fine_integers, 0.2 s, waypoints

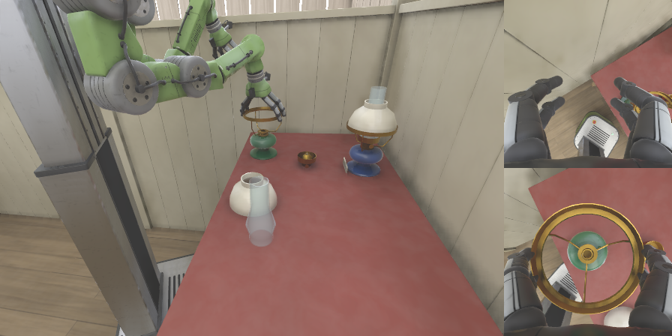R 483 169 973, 20 18 -96, 68 -73 0, 126, tips 18 -84 140, 18 83 140, -18 83 140, -18 -85 139. L 418 412 1149, 40 25 -88, 53 -85 0, 76, tips 18 46 147, 18 -46 146, -18 -46 146, -18 46 146. Base. Camera 195 -755 1277, 21 85 -49, 96 -27 -5
48288,16872,97310,-28060,-11128,-3923,12610,1813,-8382,13994,1842,8331,14042,-1842,8288,14003,-1842,-8455,13915,41807,41168,114918,-28085,-8078,-7097,7567,1843,4600,14693,1842,-4567,14642,-1842,-4567,14642,-1842,4567,14643,0,0,0

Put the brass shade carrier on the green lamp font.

48280,16886,96553,-28061,-11124,-3942,12610,1685,-6672,14616,1942,5962,14838,-1742,5992,14807,-1742,-6432,14734,41816,41184,114907,-28082,-8077,-7092,7589,1843,4599,14698,1842,-4601,14642,-1842,-4601,14642,-1842,4600,14643,-6,-5,1
